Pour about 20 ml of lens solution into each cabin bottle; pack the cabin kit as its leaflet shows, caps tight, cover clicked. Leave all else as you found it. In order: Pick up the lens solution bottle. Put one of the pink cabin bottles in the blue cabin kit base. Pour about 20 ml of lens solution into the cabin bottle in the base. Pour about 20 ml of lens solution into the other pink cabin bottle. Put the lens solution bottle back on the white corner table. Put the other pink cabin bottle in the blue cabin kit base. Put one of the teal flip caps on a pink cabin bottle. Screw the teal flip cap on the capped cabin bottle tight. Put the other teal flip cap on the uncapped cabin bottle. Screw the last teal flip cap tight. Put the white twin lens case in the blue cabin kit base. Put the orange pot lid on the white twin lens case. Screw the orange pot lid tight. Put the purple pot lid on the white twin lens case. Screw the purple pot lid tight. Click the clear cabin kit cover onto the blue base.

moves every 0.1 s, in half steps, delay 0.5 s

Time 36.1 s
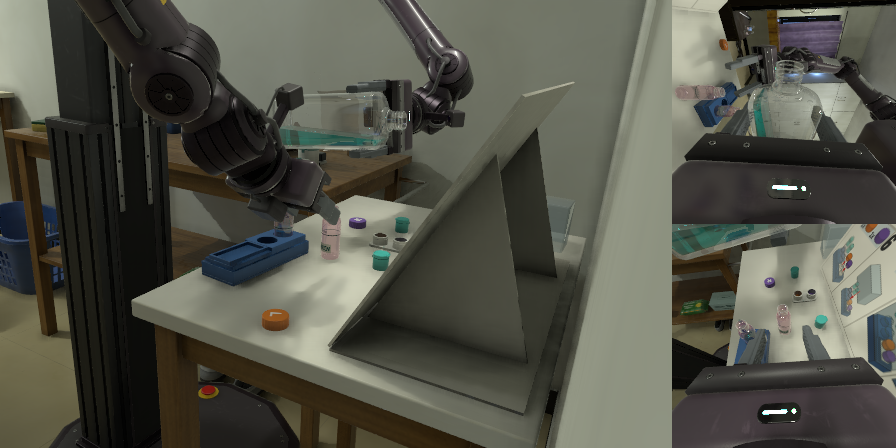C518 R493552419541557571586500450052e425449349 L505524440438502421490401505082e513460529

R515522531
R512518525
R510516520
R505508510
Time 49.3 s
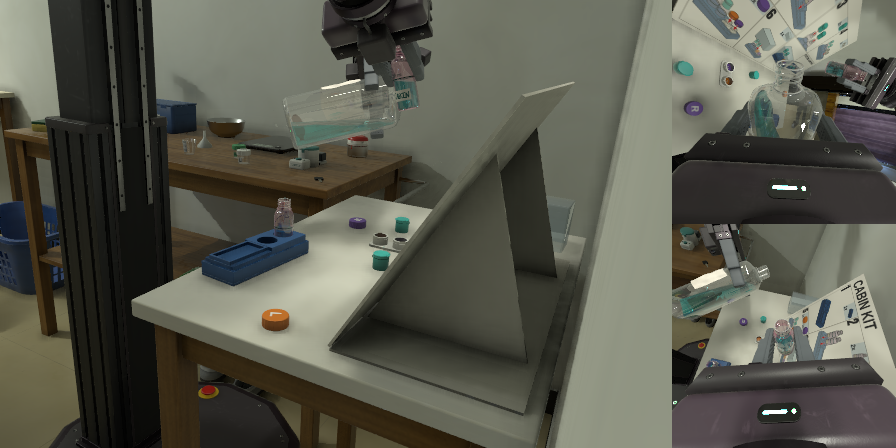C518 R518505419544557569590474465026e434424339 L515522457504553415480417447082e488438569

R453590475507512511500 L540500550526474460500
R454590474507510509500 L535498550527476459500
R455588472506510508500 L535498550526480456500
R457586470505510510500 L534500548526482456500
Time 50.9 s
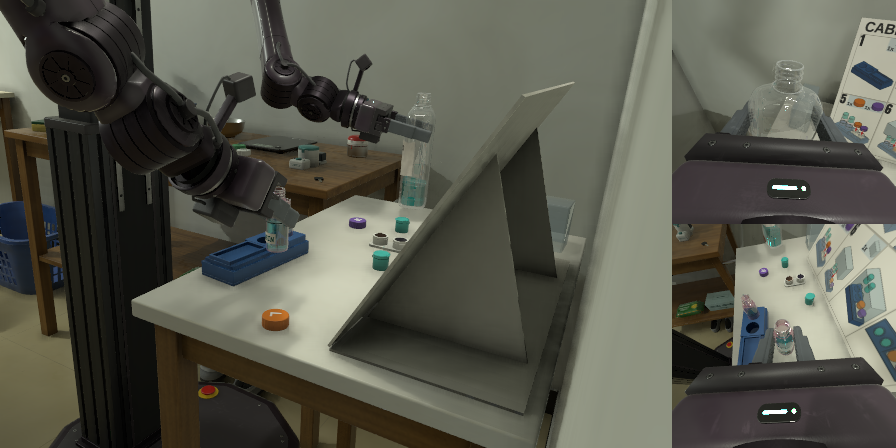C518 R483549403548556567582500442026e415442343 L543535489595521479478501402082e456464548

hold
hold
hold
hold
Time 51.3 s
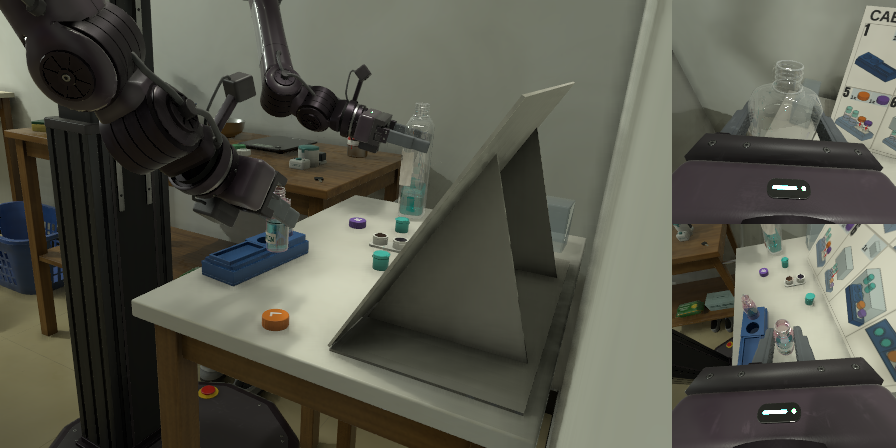C518 R483549403548556567582500442026e415442343 L543538489595521479478501402082e456465546

hold
hold
hold
R499500502 L499500502
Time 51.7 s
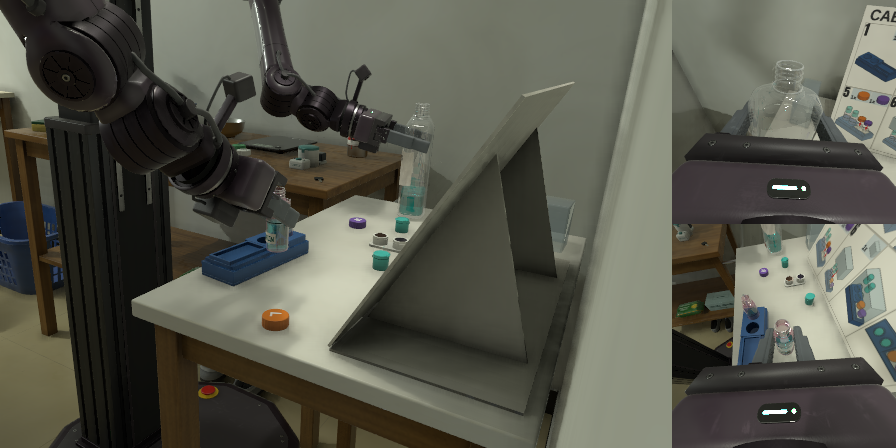C518 R483549403548556567582500442026e415442343 L543538489595521479478501402082e456465546

R501500504 L501500503
hold
R499498502
hold
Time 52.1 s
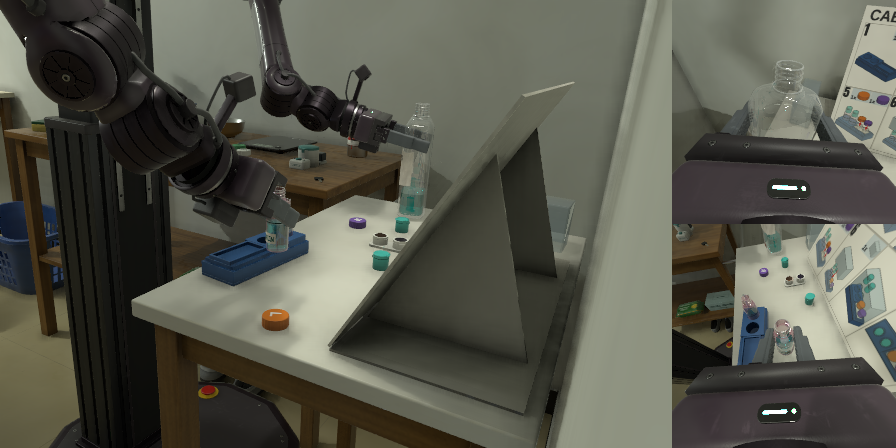C518 R483549403548556567582500442026e415442343 L543538489595521479478501402082e456465546

hold
R495500513
R493502533
R487502555499498502500
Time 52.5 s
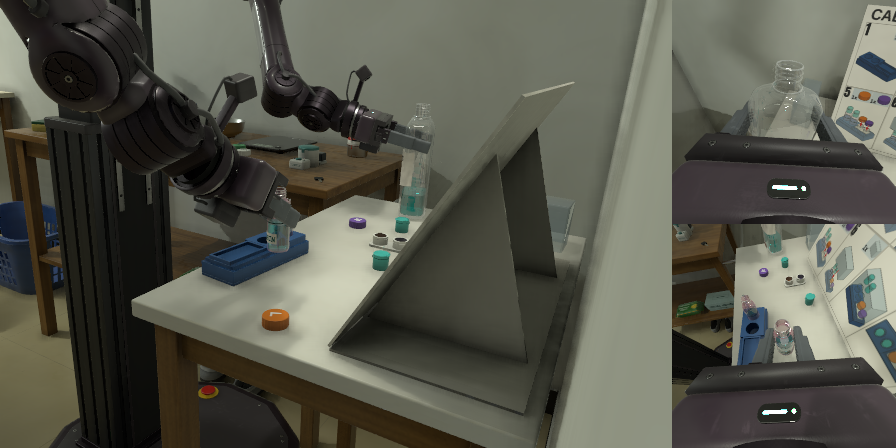C518 R484549404548556567582500442026e415442343 L543538489595521479478501402082e456466546

R480500569e510512508
R475502572
R478504571
R484508554499500502500
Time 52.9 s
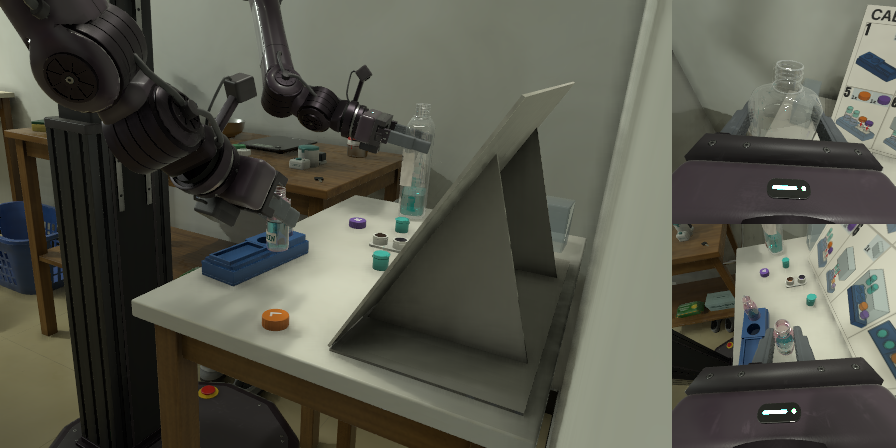C518 R483550407548556567582500442026e415443344 L543538489595521479478501402082e456466546

R490514528
R496512511
R497506501
hold
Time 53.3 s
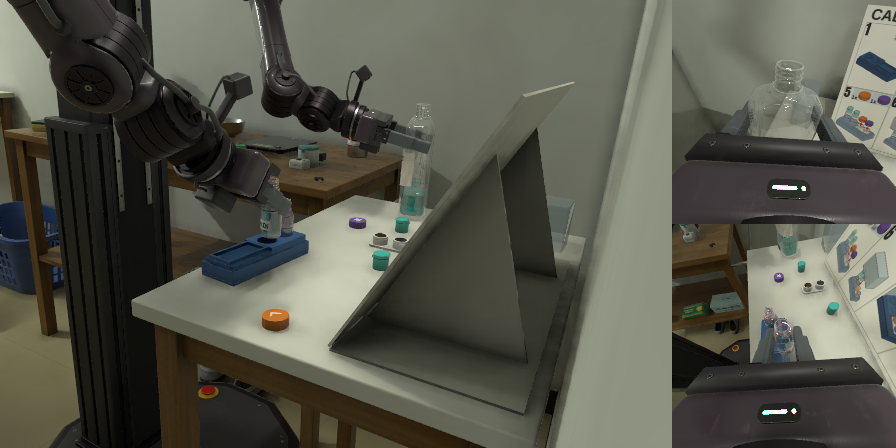C518 R479550420547557568582500443026e416445345 L543538489595521479478501402082e456466546

hold
hold
hold
R499502502499500497500
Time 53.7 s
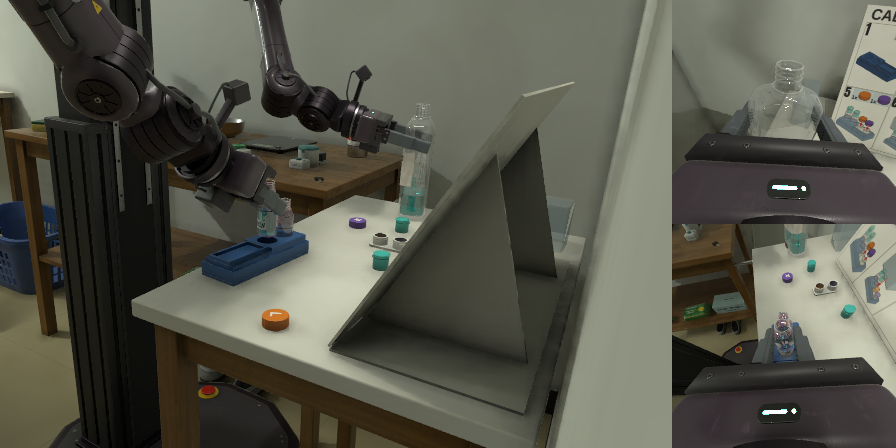C518 R478553426546558567582501443026e417449348 L543538489595521479478501402082e456466546

R499506502
R499508502
R499508502
R497510501
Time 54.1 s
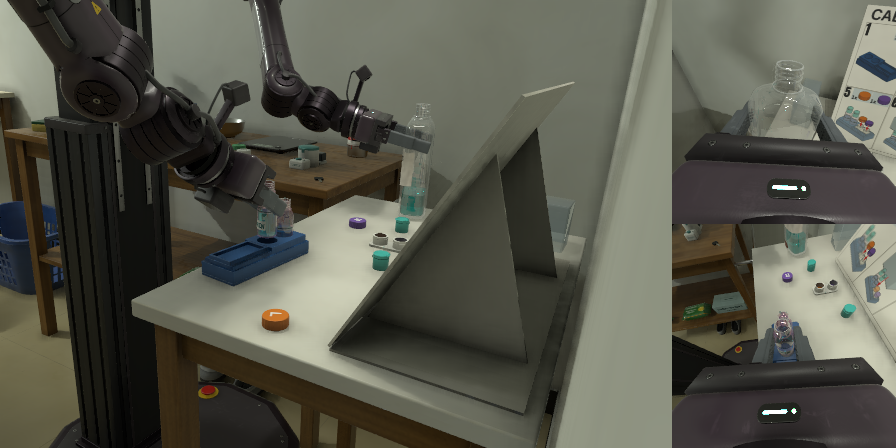C518 R478553426546558567582501443026e417449348 L543538489595521479478501402082e456466546

R498510499
R498506499
hold
hold
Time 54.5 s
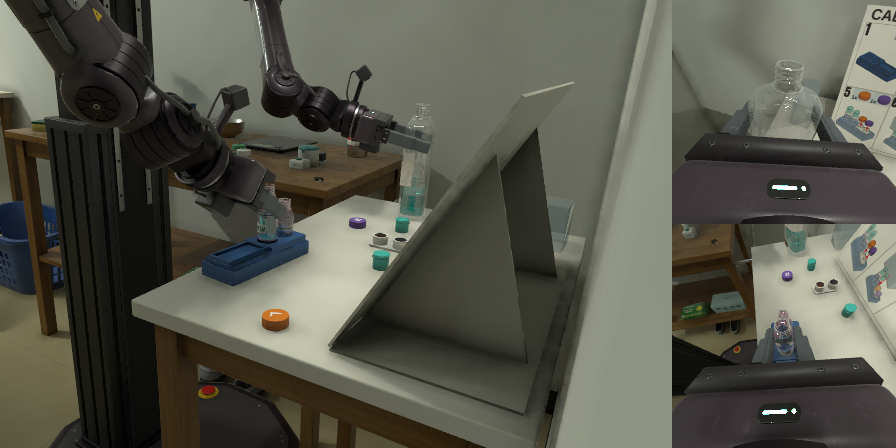C518 R478554426547558567582500443026e418450349 L543538489595521479478501402082e456466546

R497510501 L498500499501500498517
R497520501
R499520502
R500518500500500500518
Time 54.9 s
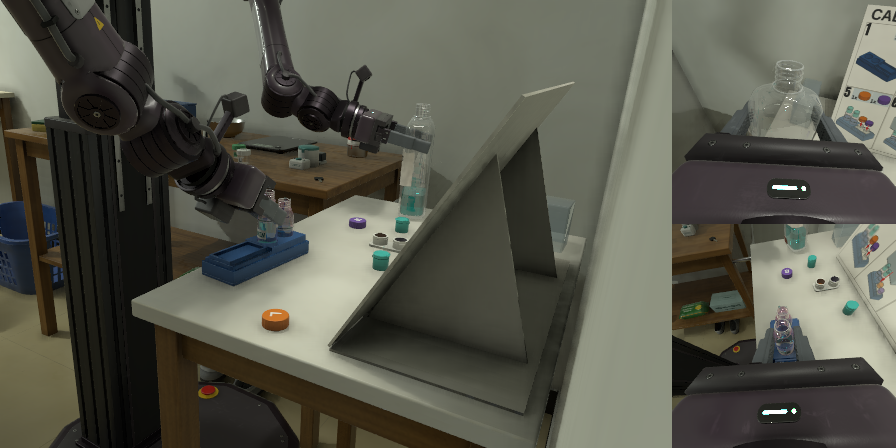C518 R478556426547558567582500443026e418451350 L543538489595521479478501402082e456466546

R500510500
hold
hold
hold
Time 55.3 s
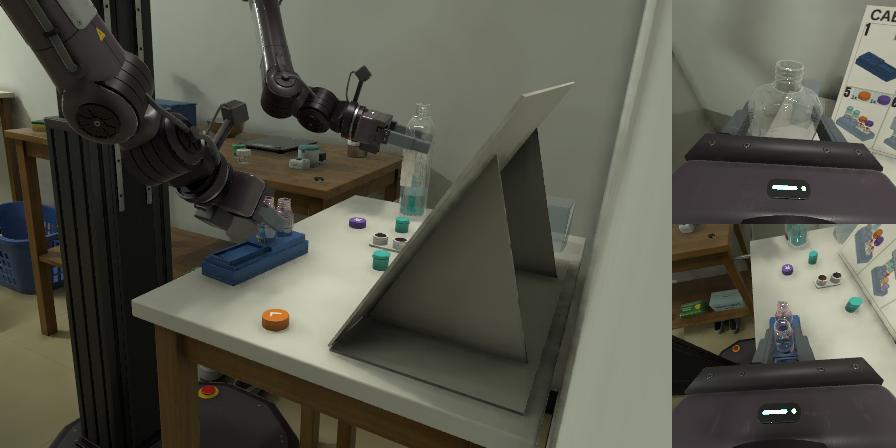C518 R478560426547558567582500443026e419453352 L543538489595521479478501402089e456466546

hold
R496498499
R489488488
R481474474501500498500
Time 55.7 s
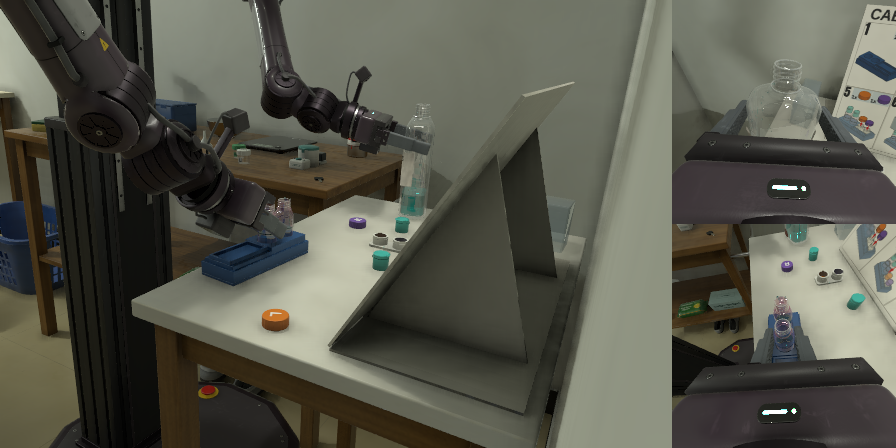C518 R478561426547558567582500443036e419454353 L543538489595521479478501402099e456466546

R471460462505500498500
R466456457511500493504 L495498502
R472476459528500480500 L479494505
R477500469542498470500 L459490509
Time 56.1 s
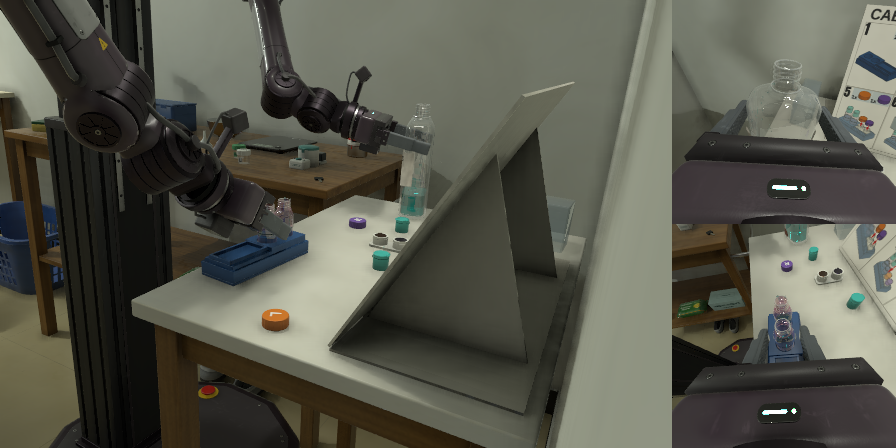C518 R477560425547558567582500443044e418453351 L543538489595521479478501402099e456466546

R489510494531498479500 L438486514
R504508518511500491500 L427486515503500503500
R511504518 L426498500526506515500
L432512483548514525460
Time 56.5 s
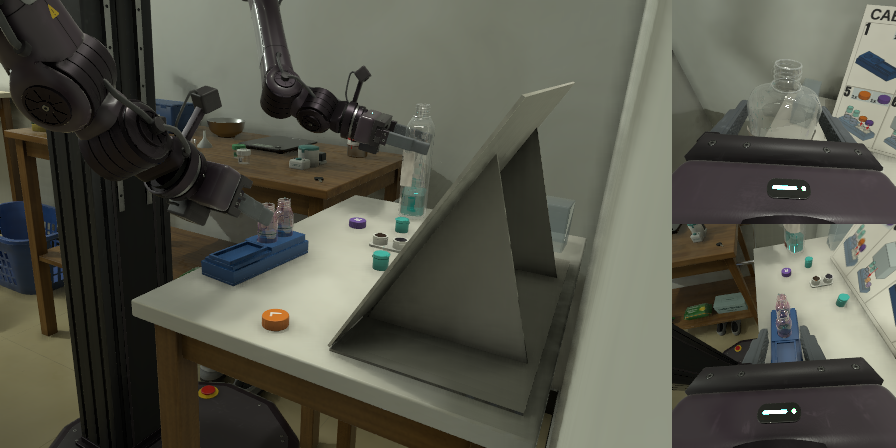C518 R472553417550551571582500443044e413447346 L542538489595521479478501402099e456466546

L453516477545516524460
L474514478530512519460
L484512480524512515460
L484512480523512514466e523504506
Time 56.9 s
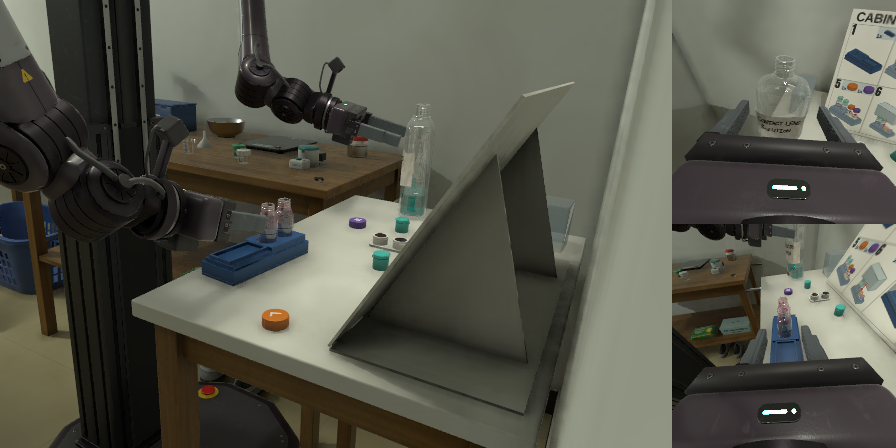C518 R471554416554530578582499443048e410456354 L528536491595525479477505403099e450462550

L484512478523510514500e568512506
L484512478523512514500e616518500
L486514480522514516500e642516488
L489516482523516519500e648510471
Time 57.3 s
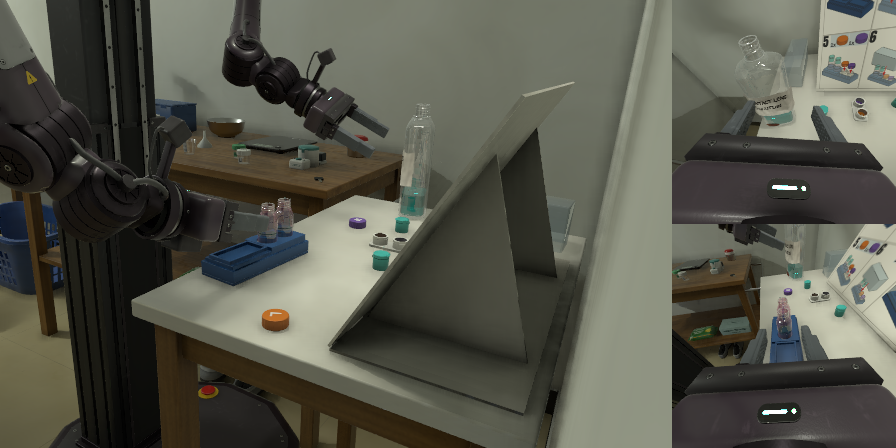C518 R471555416554531578582499443048e410456354 L519539486586548480463530412067e451458555

L493516478525518519500e635502458
L493518478528518518500e611496456
L491516476527520520500e583490463
L492514474525520519500e561486477
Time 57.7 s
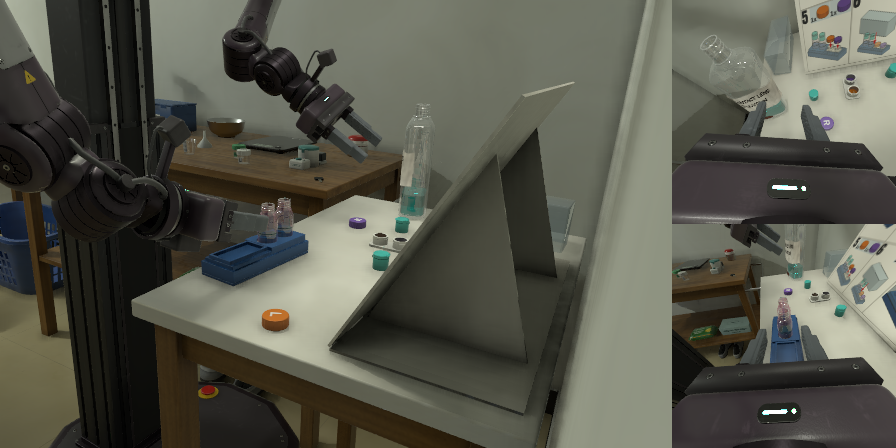C518 R471555416554531578582499443048e410456354 L515542480577560481451539422048e473461554

L500514475523522521500e551476492
L510512478520524522500
L516510478520524522500
L516510478520526522500
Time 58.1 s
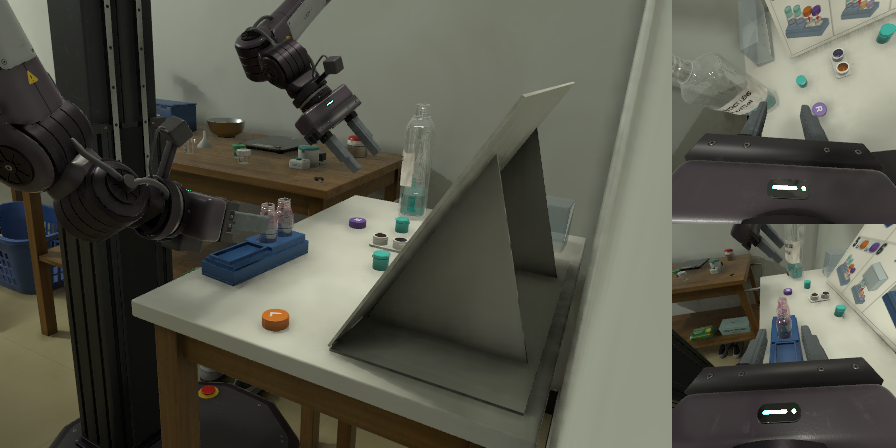C518 R471555416554531578582499443048e410456354 L514546476567572484437545437048e494461547

L514508479519526524500
L517506482517526523500
L521504488513528524500
L522504491512528525500
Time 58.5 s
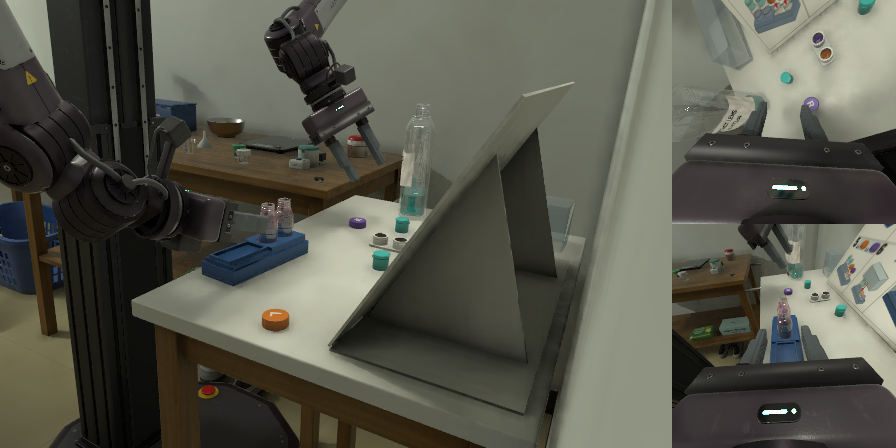C518 R471555416554531578582499443048e410456354 L515549471553584488421544458048e505456545

L522506493515528524500
R499500502 L524508491515530524500
L529516489514538532500
L531524490514544539500
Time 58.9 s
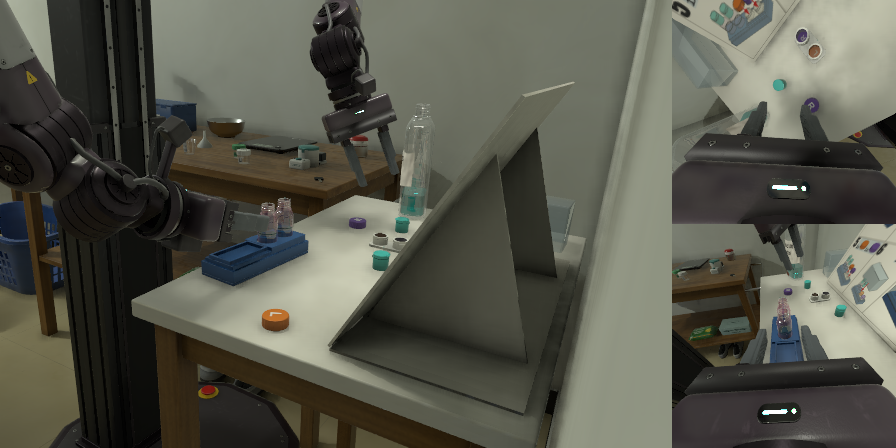C518 R471555416554531578582499443048e410456354 L519551466536593492408535481048e505454548

L519526494510532527500
L505526498502514511500
L497520501
L497508501500500500500
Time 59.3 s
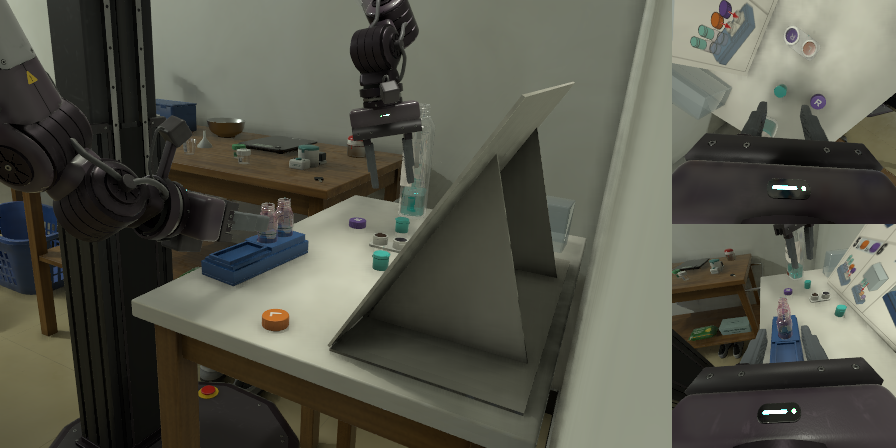C518 R471555416554531578582499443048e410456354 L525553464517598496402517507048e502459544

L497502501
hold
hold
hold
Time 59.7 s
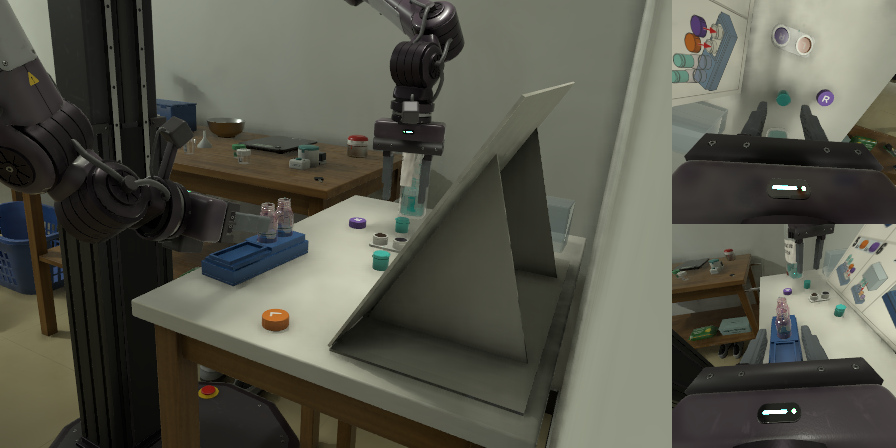C518 R471555416554531578582500443048e410456354 L529559463500600500403500526048e506464532

hold
hold
R507504515500500500496 L499500504500484500494
R519510530 L499502502500464500500
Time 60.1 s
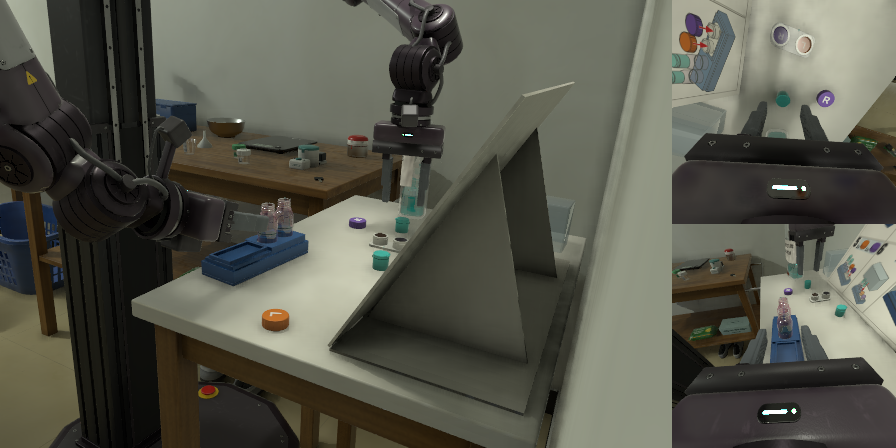C518 R471555416554531578582499443048e410456354 L529559463500600500403500526048e506464531

R526512541 L500504500500444500500e474516495
R528514541 L500506500500430500500
R527516543 L497506501498422499500
R525516543 L497506501499420497500
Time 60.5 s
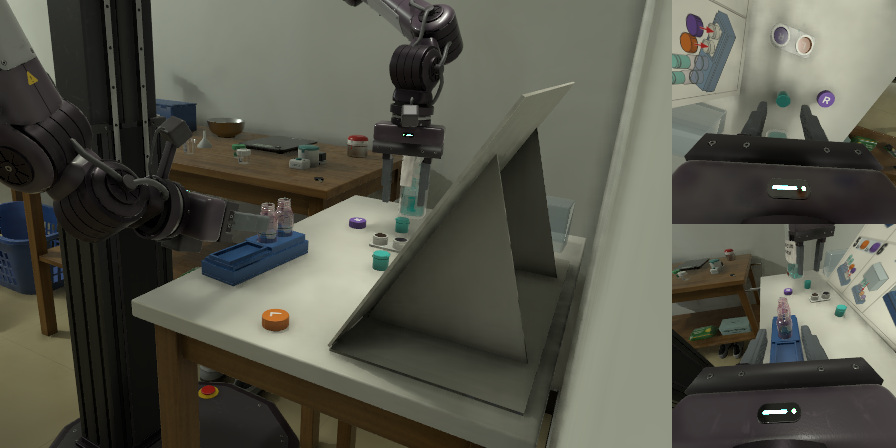C518 R472555417554531578582499443048e411457355 L529559463500600500402500521048e506464531

R523514538 L497506501500422500500e460522488
R519510530499500502460 L500506500500422500500
R509504516499500502460 L500506500500420500500
R502500505500500500460 L500506500500420500500
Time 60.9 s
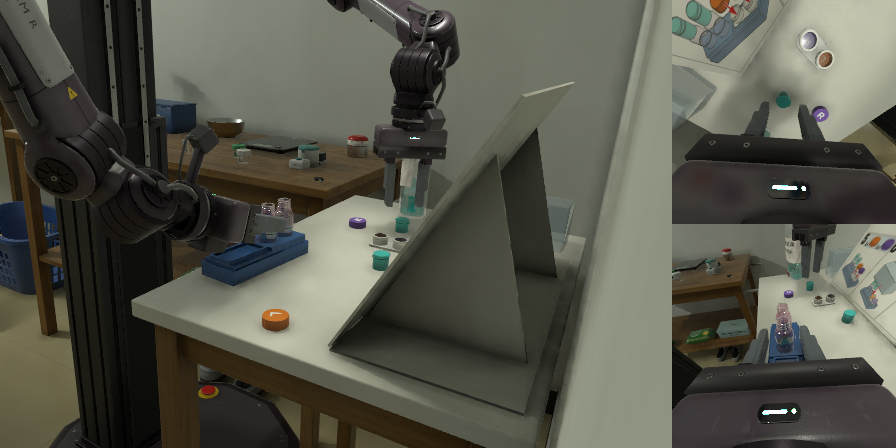C518 R478559427554531578582500443044e415462360 L529561463500600500404500470042e499468531

R498500499500500500460 L498506499500424500500e457518485
L498508499501430498500
L498518499501450498500
L500528500501472498500
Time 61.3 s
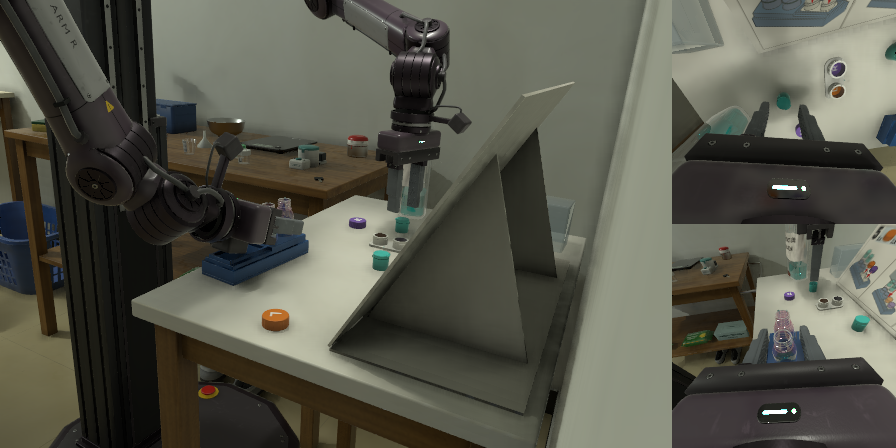C518 R483561433554531578582500443040e419465365 L530562463500600500439500420042e491472529

L502530501500488500500
L500526500500498500460
L499514502498500499460
L497504501498500499460
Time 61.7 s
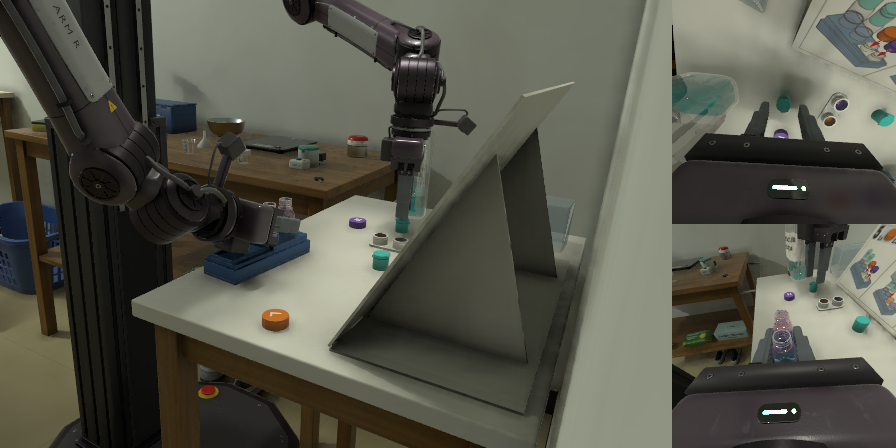C518 R483561433554531578582500443027e419465365 L529565463500600500486500401042e483475526

L497498501501500498465
hold
hold
hold
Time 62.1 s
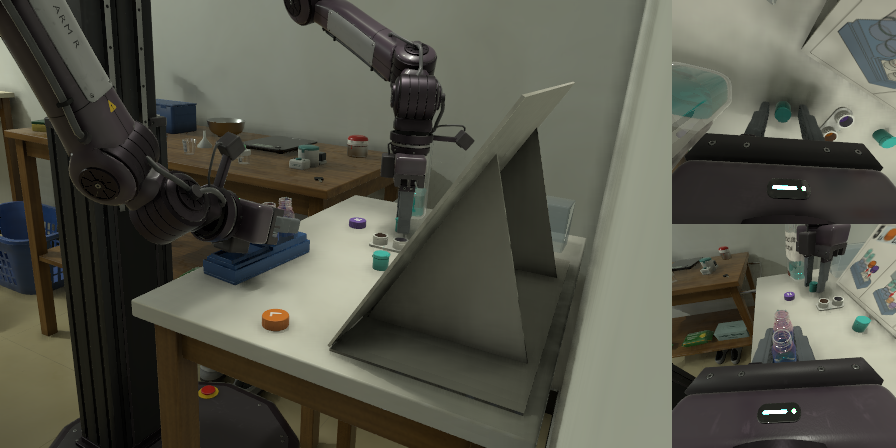C518 R483561433554531578582500443027e419465365 L530571463500600500492500400035e484475525

hold
L498478499
L497458497500496500500
L493454485499470502500
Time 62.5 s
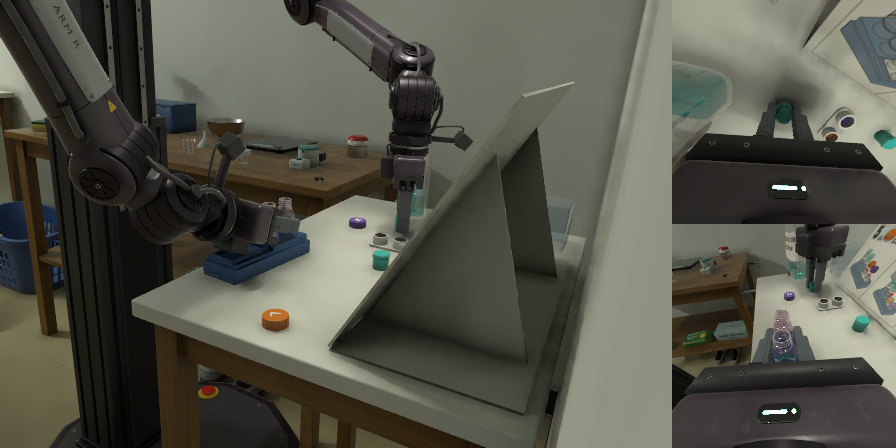C518 R483561433554531578582500443027e419465365 L530571463501600500492500400022e484475525

L488456466500440500500e447518463
L475468451500418500500e443516457
L460480444500406500500e452510462
L453482446500402500500e459506473
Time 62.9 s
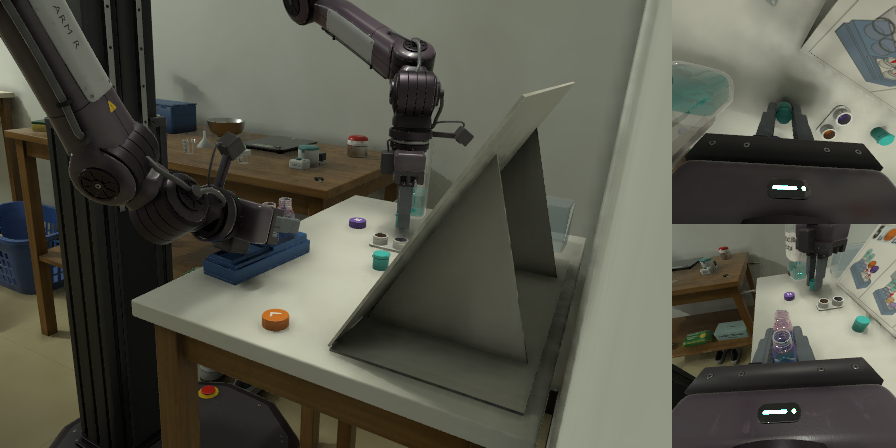C518 R483561433554531578582500443027e419465365 L529566462501600500493500400022e483475526

L447480450500402500500e462504482
L443474457500402500500e465502490
L441470463500402500500e472500497
L440470466500404500500e479498499
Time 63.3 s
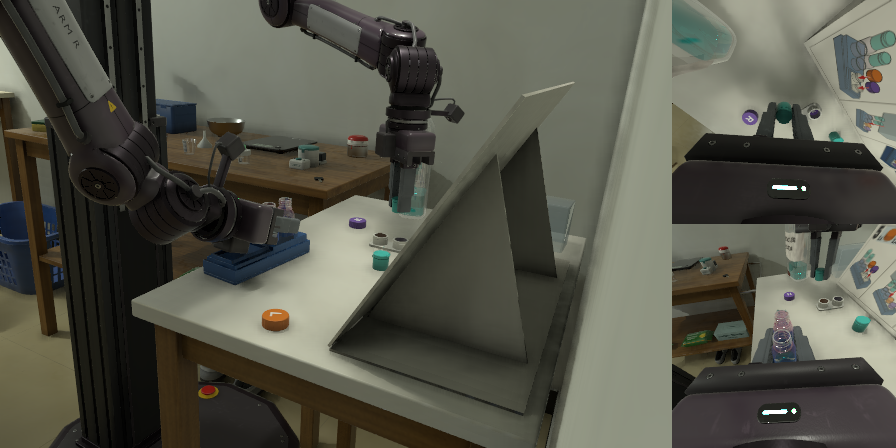C518 R483561433554531578582500443027e419465365 L524559452500600500550500413022e471478518

L440470471500402500500e487498500
L437470474500402500500
L436472476500404500500
L442482478500412500500
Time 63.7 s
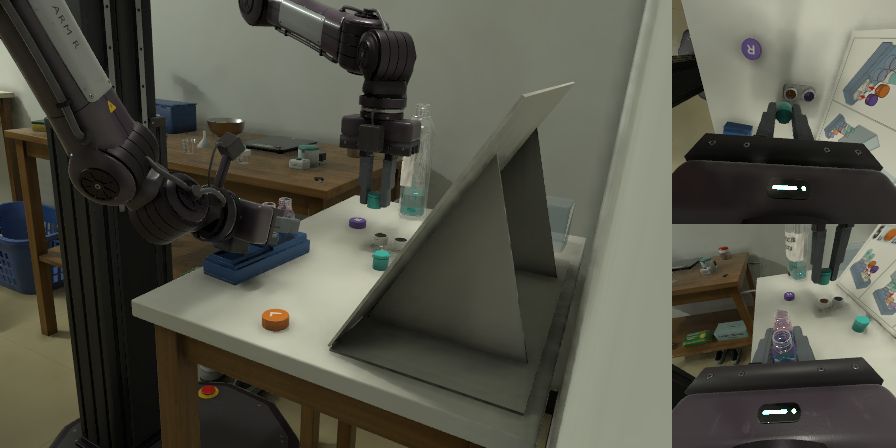C518 R483561433554531578582500443027e419465365 L514555443500600500593500463022e464479516

L450492480500426500500
L464500488500448500500
L479502493499470502500
L490502499499486502500
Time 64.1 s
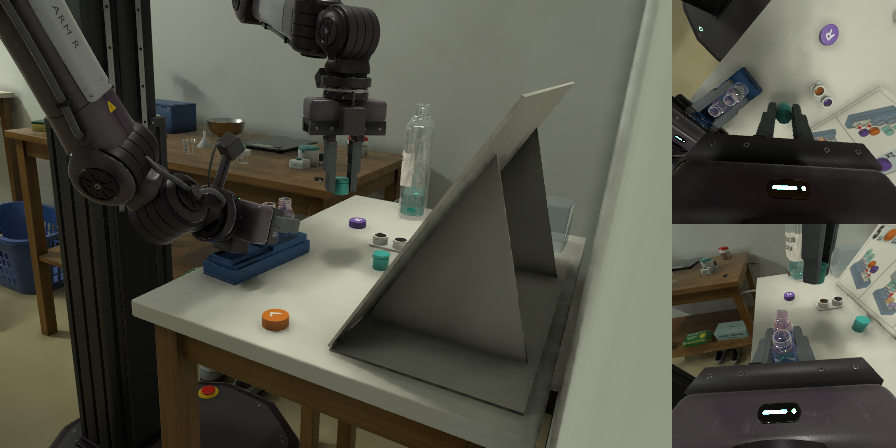C518 R482561433554531578582500443027e419465365 L498547436500600500589500545022e461478517

L494500500500494500500
hold
hold
hold
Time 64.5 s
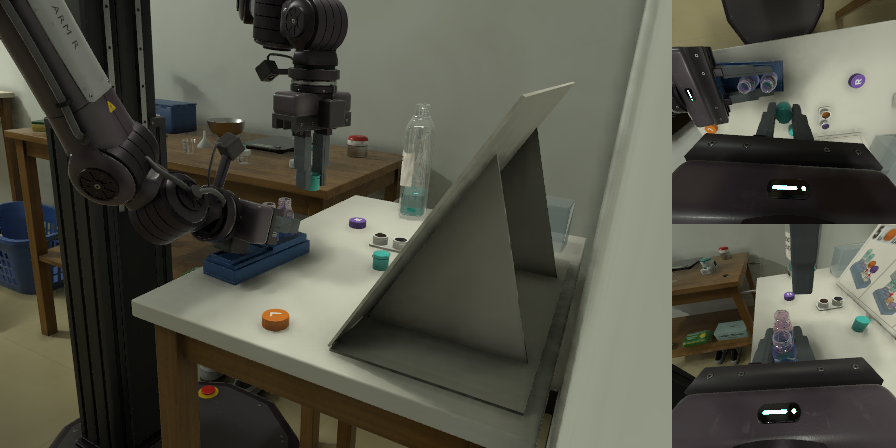C518 R482561433554531578582500443027e419465365 L490547433500600500563500578022e462478515

hold
hold
hold
hold
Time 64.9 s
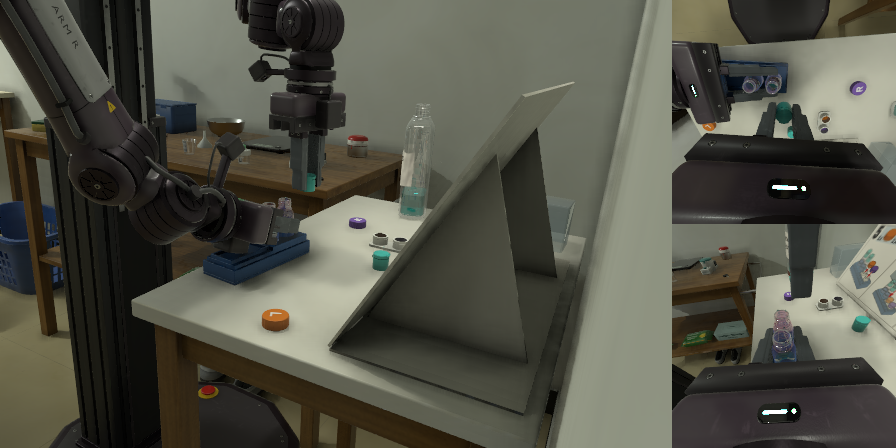C518 R482561433554531578582500443027e419465365 L489547432500600500560500580022e462478515

L487498502500490500500
L472498501500480500500
L464498500500472500500
L463500498500468500500
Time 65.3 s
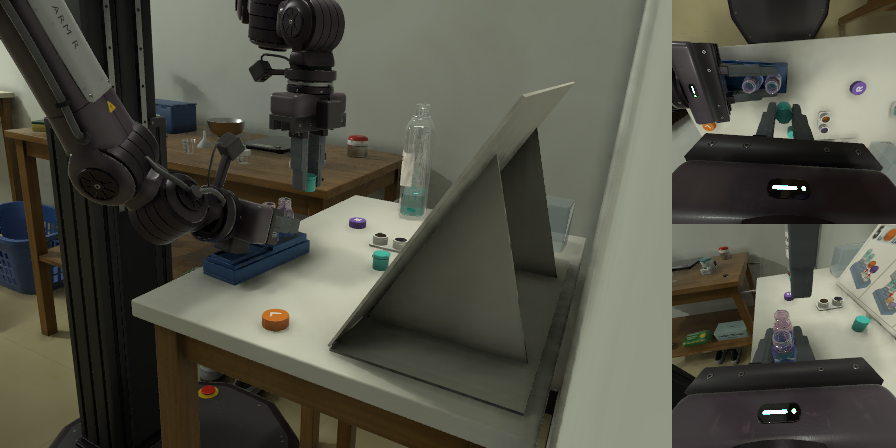C518 R482561433554531578582500443027e419465365 L489547432500600500561500579022e462478515

L477510498500478500500
L492516499500490500500
L497512501
L499502502
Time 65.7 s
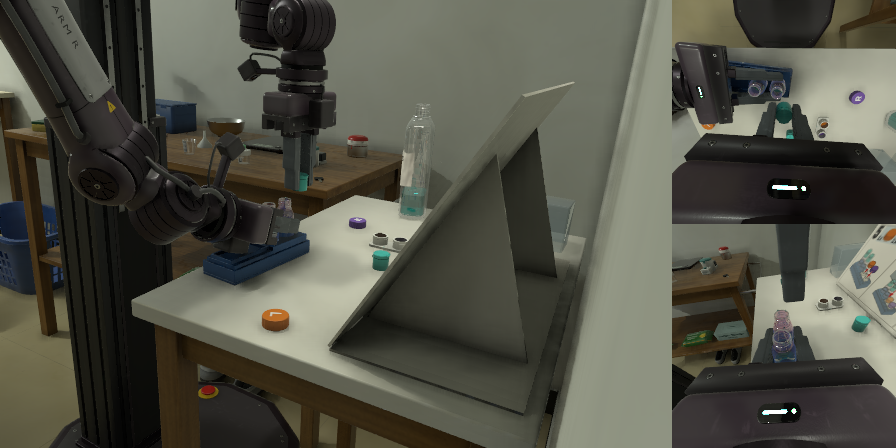C518 R482561433554531578582500443027e419465365 L486547432500600500552500585022e462478515

hold
hold
L499502504
L499504504
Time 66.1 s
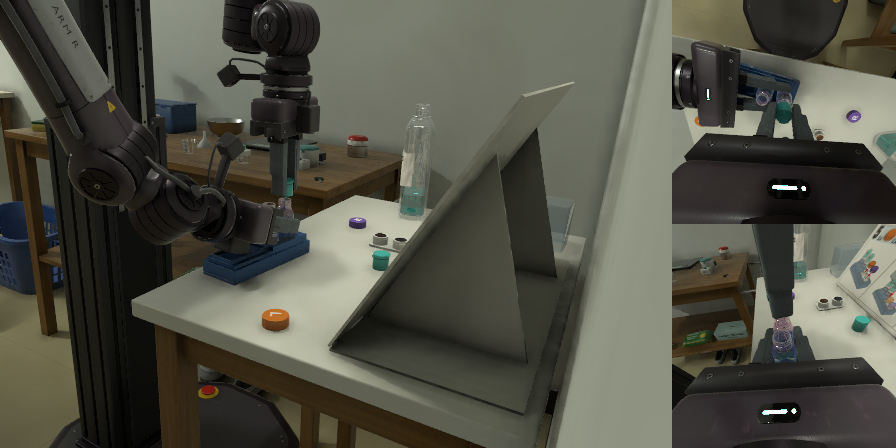C518 R482561433554531578582500443027e419465365 L481549432500600500539500592022e460478514

L499508502
L499510502
L497510501
L499510502
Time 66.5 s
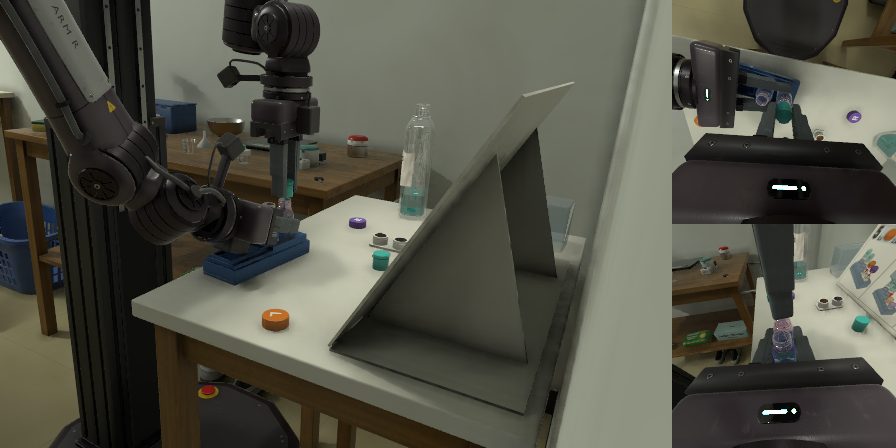C518 R482561433554531578582500443027e419465365 L481549432500600500540500592022e460478514

hold
hold
hold
hold
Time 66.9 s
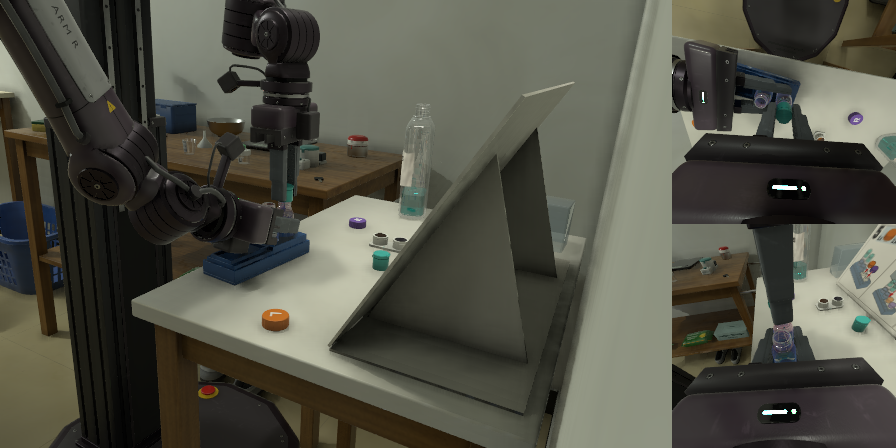C518 R482561433554531578582500443027e419465365 L481551432500600500540500592022e458478513

hold
hold
hold
L501506503
